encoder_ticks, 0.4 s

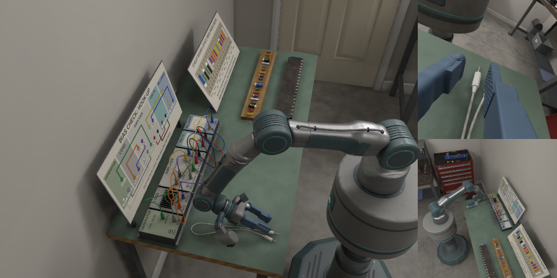R joints -23 69 81 20 94 1, 368 238 41, -92 -2 -40, -9 98 15, 32. Torso joints 267. Base. Camera 252 995 1328, 26 -63 -73, -94 -33 -5
1782,2836,2972,2276,3115,2059,32,267,0,0,2048

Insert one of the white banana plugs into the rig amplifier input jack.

1782,2841,2978,2273,3105,2057,16,267,0,0,2048
